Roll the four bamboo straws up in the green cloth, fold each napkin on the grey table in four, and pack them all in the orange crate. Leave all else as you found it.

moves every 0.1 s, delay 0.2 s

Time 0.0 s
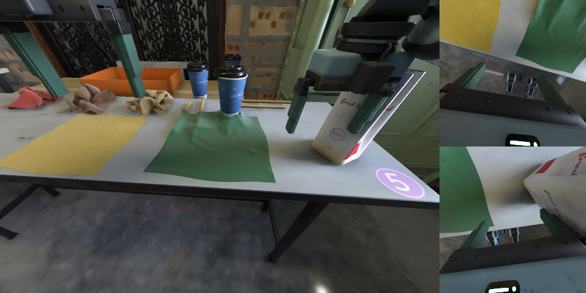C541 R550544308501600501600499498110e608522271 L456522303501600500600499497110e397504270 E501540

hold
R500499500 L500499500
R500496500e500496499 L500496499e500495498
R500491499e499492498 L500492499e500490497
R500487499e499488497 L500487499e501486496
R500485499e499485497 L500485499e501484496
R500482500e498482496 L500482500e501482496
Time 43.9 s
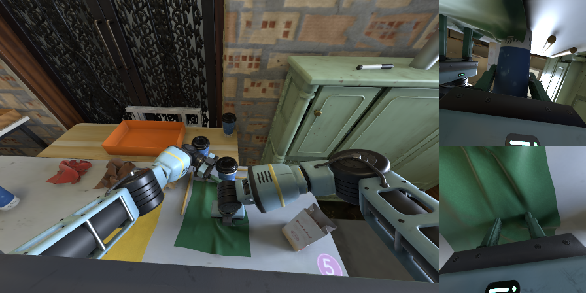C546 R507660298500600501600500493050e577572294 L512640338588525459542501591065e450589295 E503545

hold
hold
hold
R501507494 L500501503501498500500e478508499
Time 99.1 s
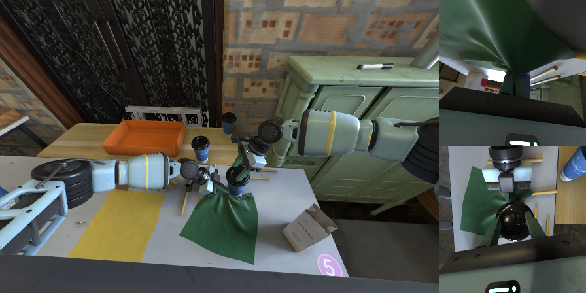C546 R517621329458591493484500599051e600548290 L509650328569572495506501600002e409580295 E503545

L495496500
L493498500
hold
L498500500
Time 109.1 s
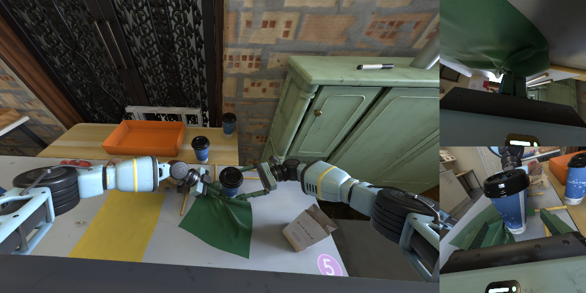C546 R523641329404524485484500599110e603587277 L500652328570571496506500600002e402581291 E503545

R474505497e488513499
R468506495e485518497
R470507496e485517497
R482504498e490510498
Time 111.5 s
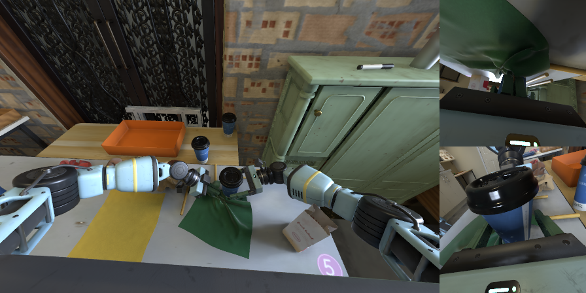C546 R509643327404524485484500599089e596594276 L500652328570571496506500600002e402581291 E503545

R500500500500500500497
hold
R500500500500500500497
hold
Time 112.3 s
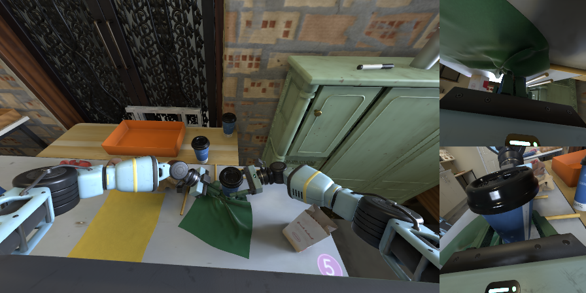C546 R509643327404524485484500599077e596594276 L500652328570571496506500600002e402581291 E503545

R500500500500500500497
hold
hold
R500500500500500500497
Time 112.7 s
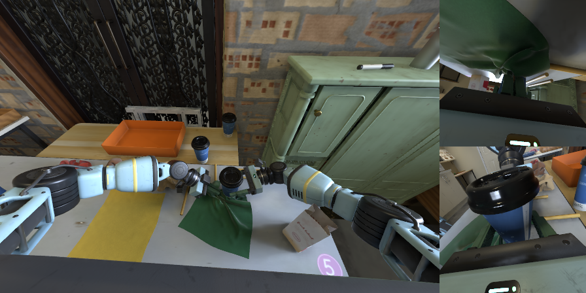C546 R509643327404524485484500599074e596594276 L500652328570571496506500600002e402581291 E503545

hold
hold
hold
R500498500500500500497 L502503500
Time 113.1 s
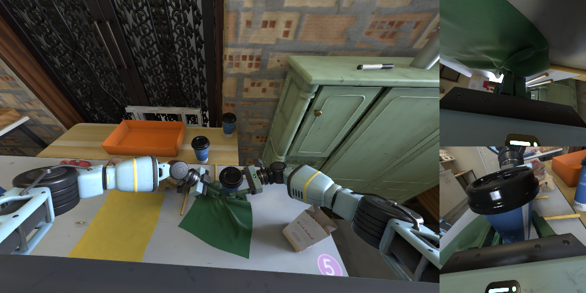C546 R509643327404524485484500599072e596594276 L500652328570571496506500600002e402581291 E503545

R500495500 L503506500
R500492501e503501497 L504508500
R500491501e503502497 L504507500
Re502501498 L503505499
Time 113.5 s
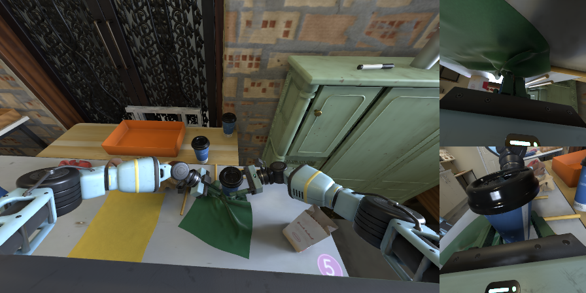C546 R509642327404524485484500599071e596594276 L501653328570571496506500600002e403582291 E503545

R501497500
hold
R500499500
hold
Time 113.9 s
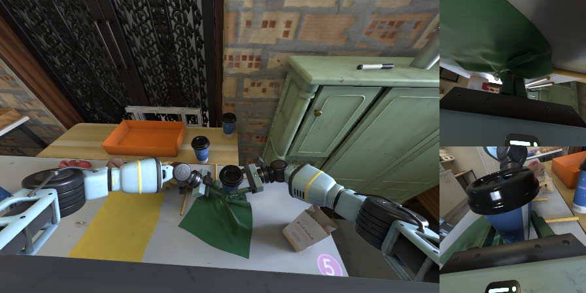C546 R509640327404524485484500599071e597595275 L502654328570571496506500600002e404583291 E503545

R499498500
R500495500
R500492500e503501498
R500491500e503502497
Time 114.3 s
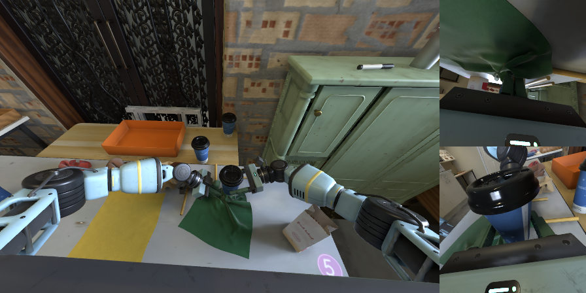C546 R509640327404524485484500599071e597595275 L502654328570571496506500600002e404583291 E503545

R500492500e502501497
R501494501e502500499
hold
hold
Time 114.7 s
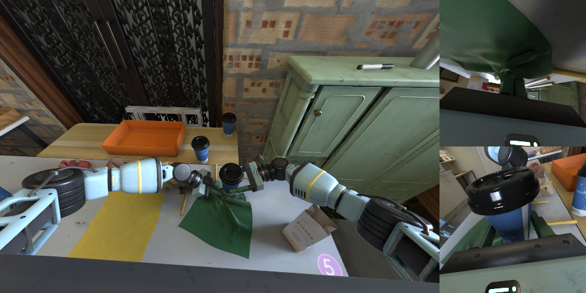C546 R509637328404524485484500599071e598595274 L502655328571571496506500600002e405583291 E503545

hold
hold
R500496500
R500493500e502501498
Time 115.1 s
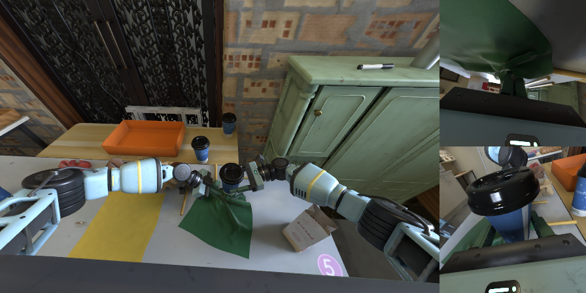C546 R509637327404524485484500599071e599595274 L502654328571571496506500600002e404583291 E503545

R501491500e502502497
R501492499e502502497
hold
R501497500
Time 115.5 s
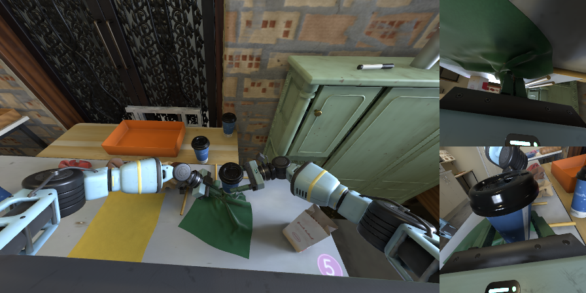C546 R509635327404525485484500599071e599595274 L502654328571571496506500600002e404583291 E503545

hold
hold
R500498500
R500497500
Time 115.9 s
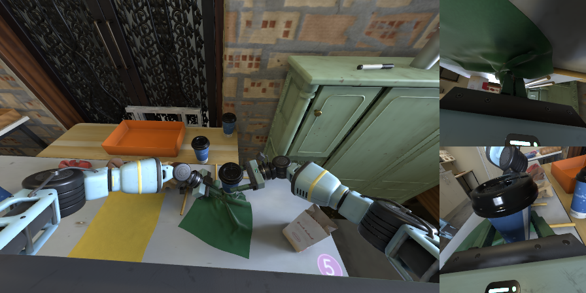C546 R509634327404525485484500599071e600595273 L502654328571571496506500600002e404583291 E503545

R500495500
R501494500
R501492500
R500492499
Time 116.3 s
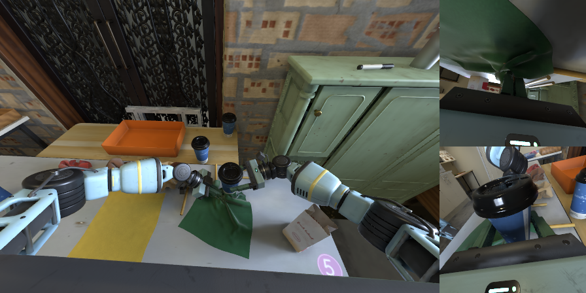C546 R509633327404525485484500599071e600595273 L502654328571571496506500600002e405583291 E503545

hold
hold
hold
R501496500
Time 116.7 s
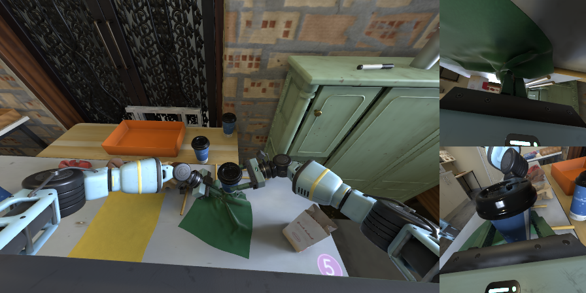C546 R509632327404525485484500599072e601595273 L502654328571570496506500600002e404583291 E503545

R501493500
R501492500
R501492500
R501494501
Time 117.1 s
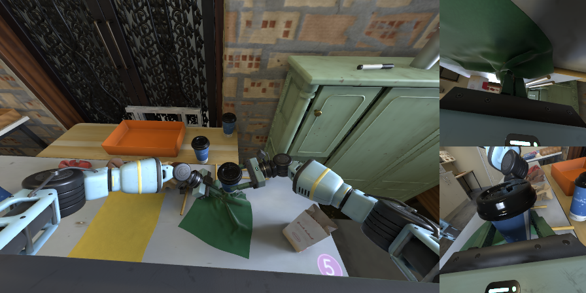C546 R509631327404525485484500599072e601594273 L502654328571570496506500600002e404583291 E503545

hold
hold
hold
R499504501 L495503500
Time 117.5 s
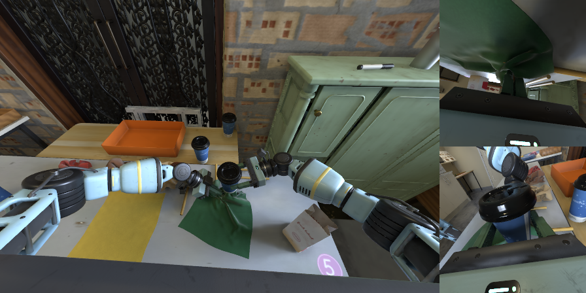C546 R509629327404525485484500599072e601594273 L502654328571570496506500600002e404583291 E503545

R497510503 L492502501
R497515504 L491500502
R496515504 L492499503
R496515504 L493498503
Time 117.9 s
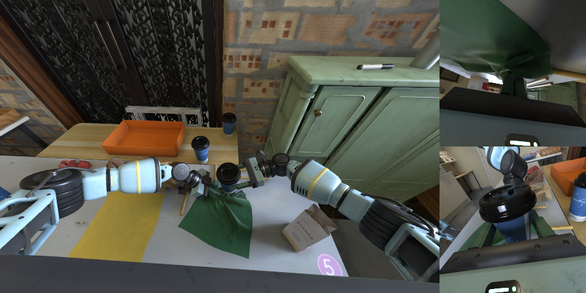C546 R508631328404524485484500599072e599595274 L501654328571571496506500600002e404583291 E503545

R496513504 L494498502
R498509502 L496498501
hold
hold
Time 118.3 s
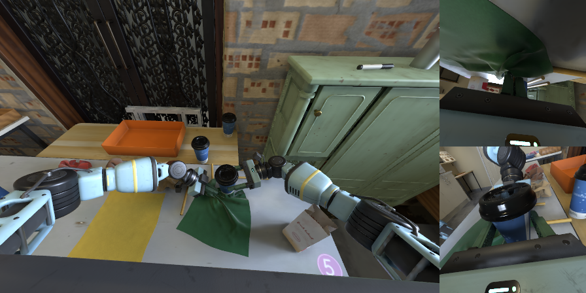C546 R506637330404524485484500599072e594597275 L497654329570571496506500600002e402583290 E503545

hold
hold
R499506498
R499509498
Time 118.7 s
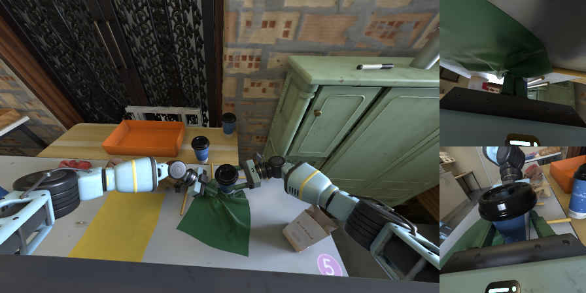C546 R506637331404523485484499599072e593598275 L497654329570571496506500600002e402583290 E503545

hold
hold
hold
hold
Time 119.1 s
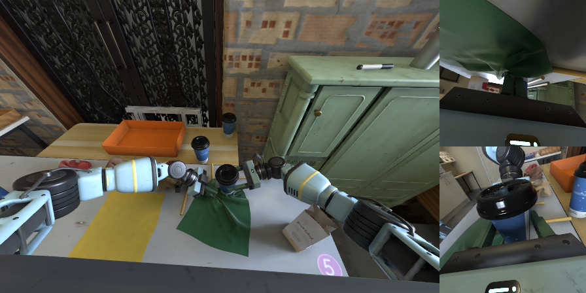C546 R506639331404523485484499599071e592598275 L497654329570571496506500600002e402583290 E503545

L500500500500500500514
L500500500500500500511
hold
hold
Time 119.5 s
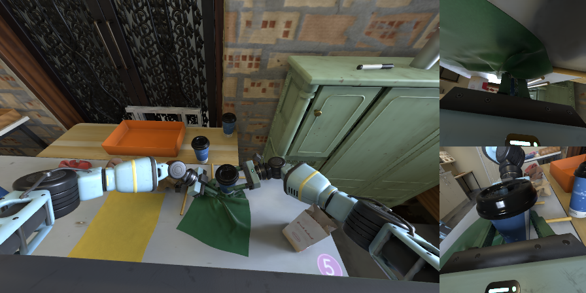C546 R506639331404523485485499599071e592598275 L497654329570571496506500600015e402583290 E503545

L500500501500500500514
hold
L500500500
hold
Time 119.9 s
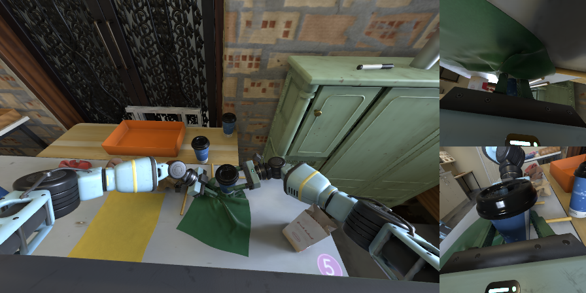C546 R506639331404523485485499599071e592598275 L497654330570571496506500600025e402583290 E503545

hold
hold
hold
hold
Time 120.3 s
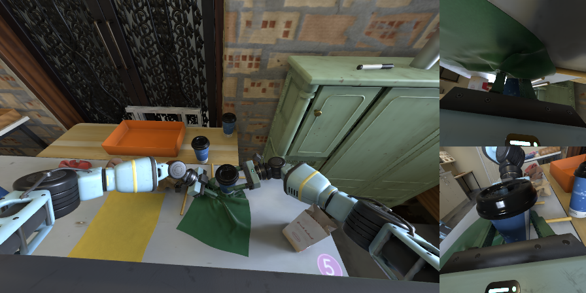C546 R506639331404523485485499599071e592598275 L497654329570571496506500600027e402583290 E503545

hold
hold
hold
hold
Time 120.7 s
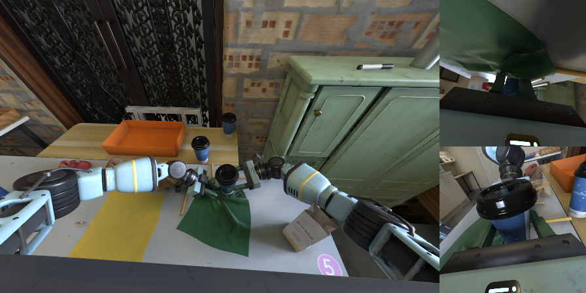C546 R506639331404523485485499599071e592598275 L497654329570571496506500600027e402583290 E503545

hold
hold
hold
hold
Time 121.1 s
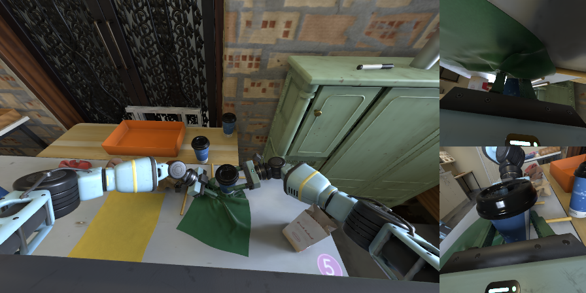C546 R506639331404523485485499599071e592598275 L497654329570571496506500600027e402583290 E503545

hold
hold
hold
hold
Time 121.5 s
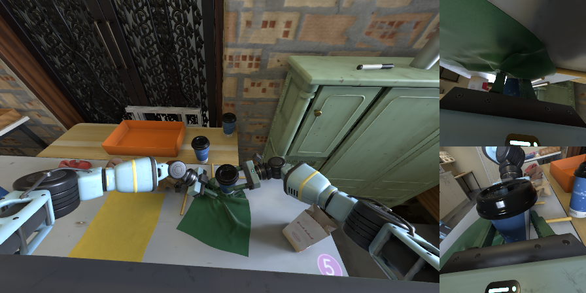C546 R506639331404523485485499599071e592598275 L497654329570571496506500600027e402583290 E503545

hold
hold
hold
hold
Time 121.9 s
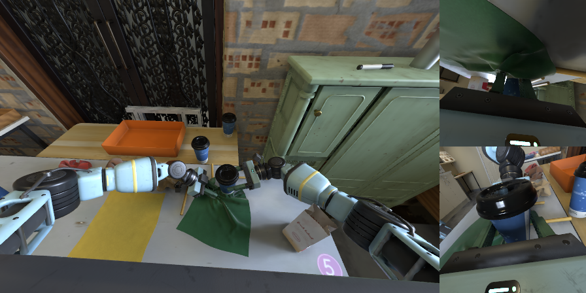C546 R506639331404523485485499599071e592598275 L497654329570571496506500600027e402583290 E503545

hold
hold
hold
hold
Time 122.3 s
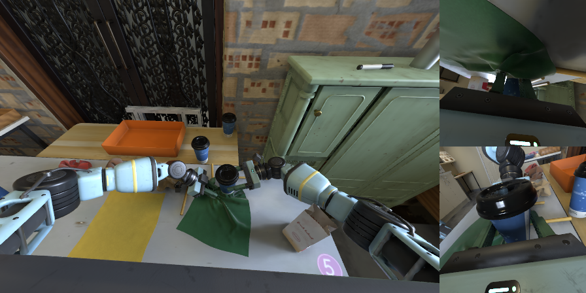C546 R506639331404523485485499599071e592598275 L497654329570571496506500600027e402583290 E503545

hold
hold
hold
hold
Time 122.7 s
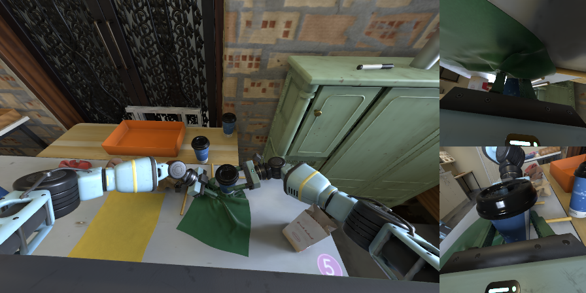C546 R506639331404523485485499599071e592598275 L497654329570571496506500600027e402583290 E503545

hold
hold
hold
hold
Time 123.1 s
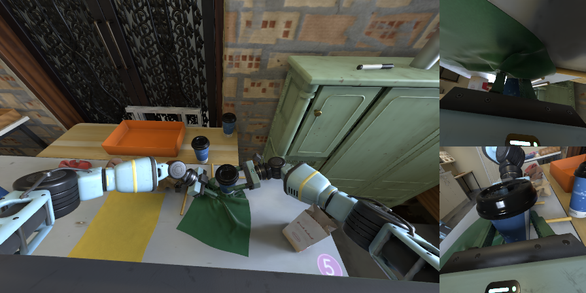C546 R506639331404523485485499599071e592598275 L497654329570571496506500600027e402583290 E503545

hold
hold
hold
hold
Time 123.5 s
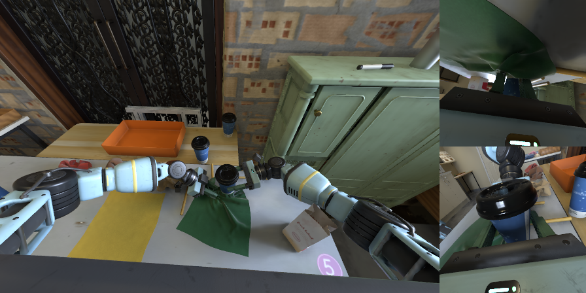C546 R506639331404523485485499599071e592598275 L497654329570571496506500600027e402583290 E503545

hold
hold
hold
hold
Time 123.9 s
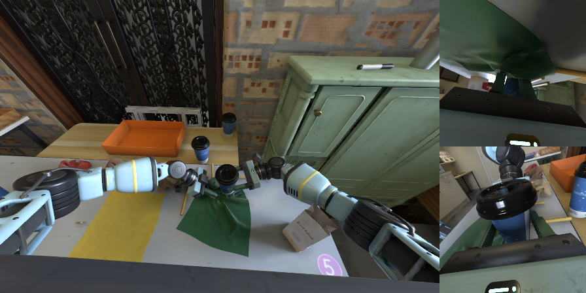C546 R506639331404523485485499599071e592598275 L497654329570571496506500600027e402583290 E503545

hold
hold
hold
hold
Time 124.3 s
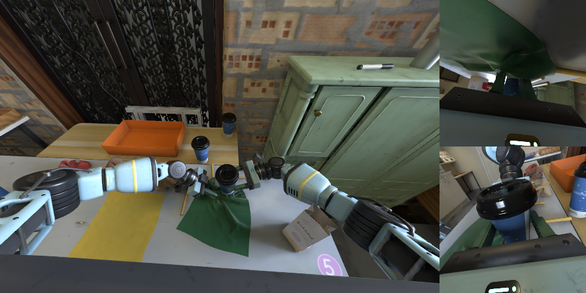C546 R506639331404523485485499599071e592598275 L497654329570571496506500600027e402583290 E503545

hold
hold
R500505498500499499529 L500500500500500500513
hold
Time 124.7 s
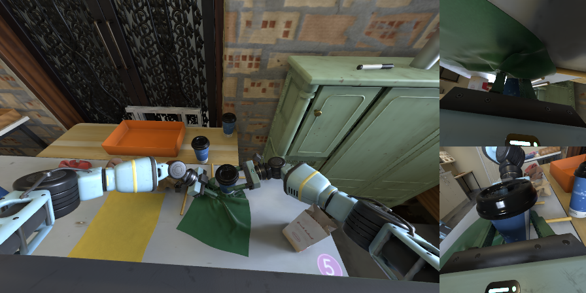C546 R506639331404523485485499599071e592598275 L497654329570571496506500600027e402583290 E503545

R499503499
hold
hold
hold
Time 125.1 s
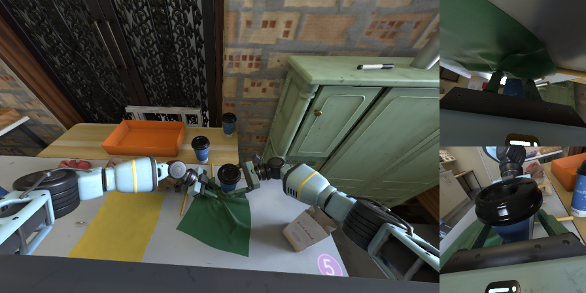C546 R506640330404524484484499599100e592598275 L497654329570571496506500600040e402583290 E503545

L497497500500500497520
L494490500499500491500
L491486500499500486538
L490485500499500484500
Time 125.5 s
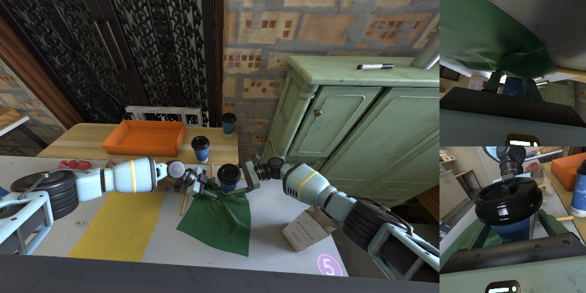C546 R506640330404524484484500599100e592598275 L496652329573569496506500600050e401583289 E503545

L489485500499500484529
L490484500499500484500
L492487500499500488500
L496494500500500494500
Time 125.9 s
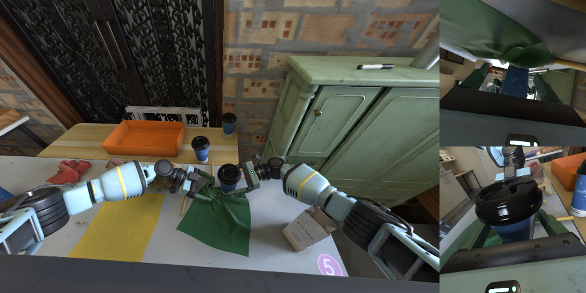C546 R506640330404524484484500599100e592598275 L492646329586550495506500600100e395590281 E503545

hold
hold
hold
R510495501500500500505
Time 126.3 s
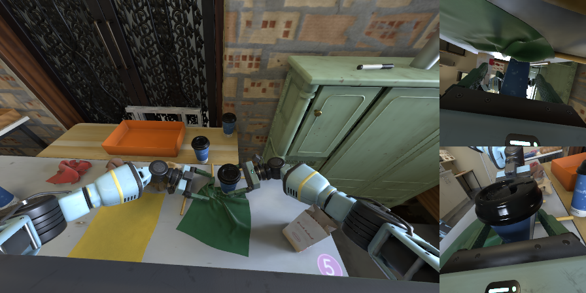C546 R506640330404524484484500599100e592598275 L490643329590542494506500600100e393593278 E503545

R520490503500500500510
R525487504
R523488503500500499500
R519488502500501494500
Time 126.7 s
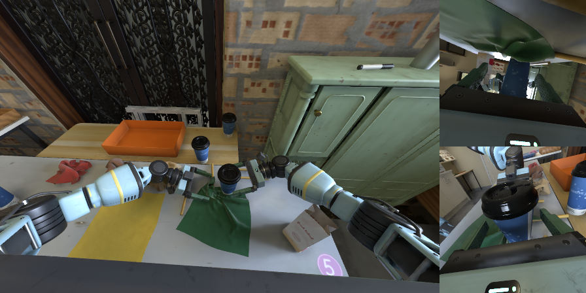C546 R511638331404524484484499599110e595597274 L491643329590542494506500600100e393593278 E503545

R515488500501502488500
R514488499502503485500e528475499
R514489499502503485500e525473500
R515488499501503485500e521473500
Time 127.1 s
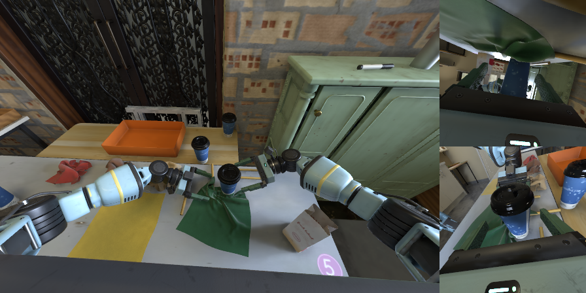C546 R520632331408536487486500599110e604592273 L491643329590542494506500600100e393593278 E503545

R515488499501503485500e518473501
R515488499502503485500e516473501
R514490498501503486497e514475501
R509495496500507488500 L502501501500500499500
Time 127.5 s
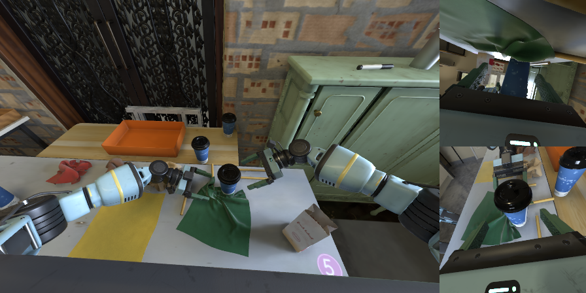C546 R525628331416554492491501600110e613580273 L490643330590542494506500600100e393593278 E503545

R503503492498512490497 L505502502500500497500
R501505490497515491500 L507502502499500496500
R501505490498515491497 L506502502499500496500
R501505490498515492500 L506501503500500496500
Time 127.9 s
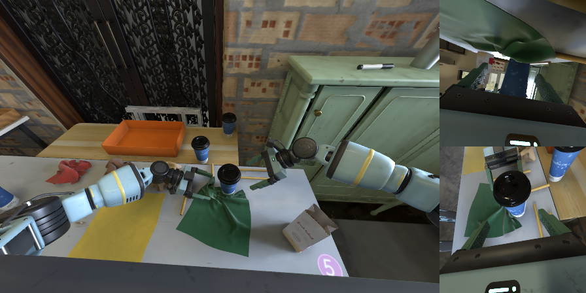C546 R529626328428569502505502600104e619571272 L492644330592540494507500600100e394594278 E503545

R501506490497515492497 L506502503500500496500e507504501
R501506490497515491500 L506502502500500496500
R501505490497515491497 L506502503500500496500
R501505489497516492500 L506503502500500496500
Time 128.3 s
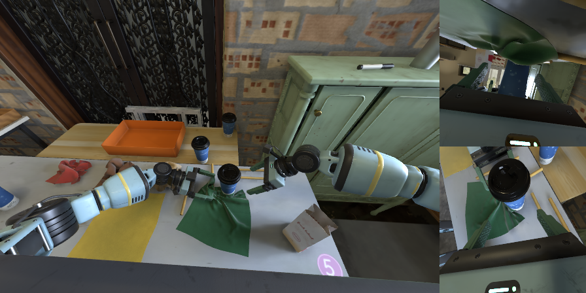C546 R530628324439578515527503596098e623565271 L495644331594534494507500600100e398597278 E503545

R502506489498516492497 L507502502500500496500
R502505489498515491500e496497505 L506502502500499497500
R501506489497515492497e493500507 L506502502500499497500
R495509492498517495500e490508508 L505502502500500498500
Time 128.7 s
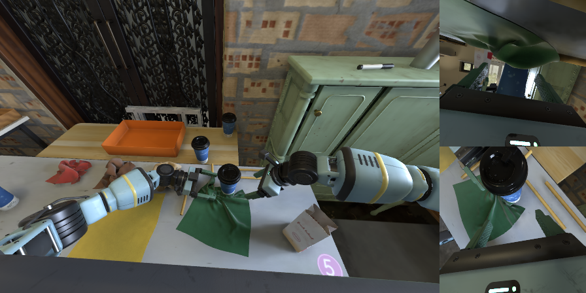C546 R530630320452585523547502588092e622563272 L497645332595529494507500600100e401600278 E503545

R490515494499518498497 L505503501
R487516496500517500500 L504502501
R487516496500517500497 L504503500
R487516496500518500500 L504503499
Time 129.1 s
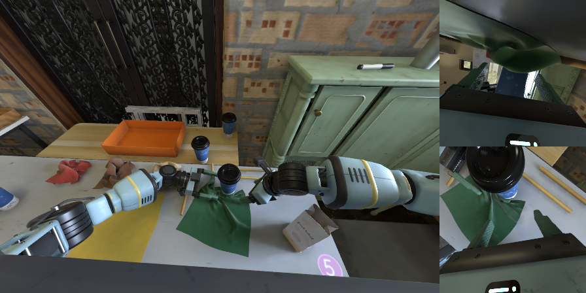C546 R528634316465589531567500574086e618566275 L499646332596526494506500600100e404602278 E503545

R487516495500518500497 L504503499
R488516495501517500500 L504503500
R488515496501516500497 L505503500
R492509497500510500500 L503502500
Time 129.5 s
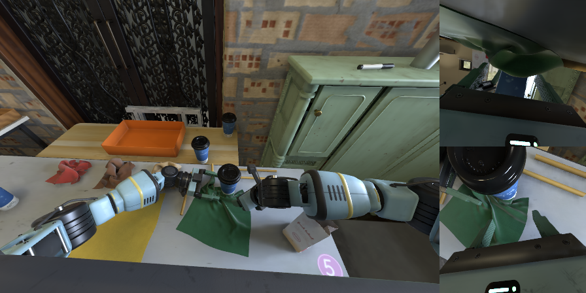C546 R522642314476589540586500552080e611576277 L501647332596526494506500600100e406603278 E503545

R497503499500503500497
hold
R501501499500500500497
hold
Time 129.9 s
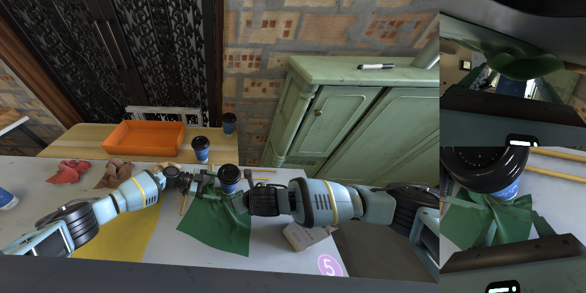C546 R519645313481588543591500541074e605582279 L502648332596526494506500600100e407603278 E503545

R500500500500500500497
hold
R500500500500500500497
R500500500
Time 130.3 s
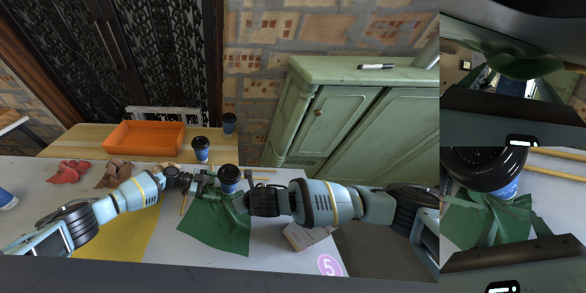C546 R520645313481588543591500541068e605582278 L502648332596526494506500600100e407603278 E503545

R500500500500500500497
hold
R500500500500500500497
hold
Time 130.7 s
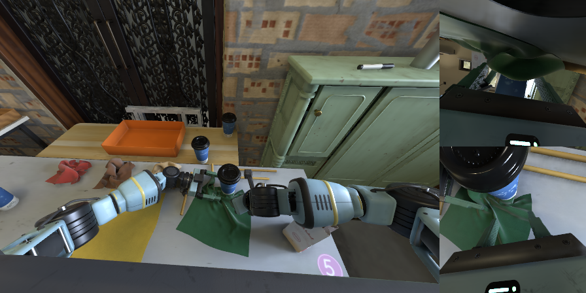C546 R520645313481588543591500541062e605582278 L502648332596526494506500600100e407603278 E503545

R500500500500500500497
hold
R500500500500500500497
hold
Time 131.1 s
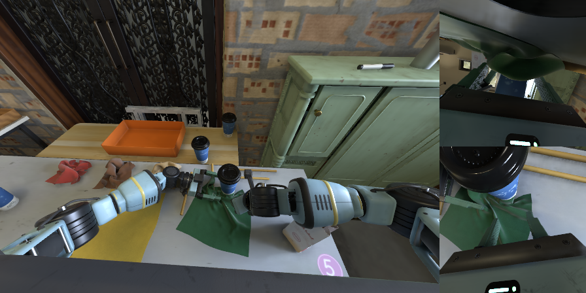C546 R520645313481588543591500541056e605582278 L502648332596526494506500600100e407603278 E503545

R500500500500500500497
hold
R501500501500498500494 L501500500
R504500505499491499500e506488501 L505501501
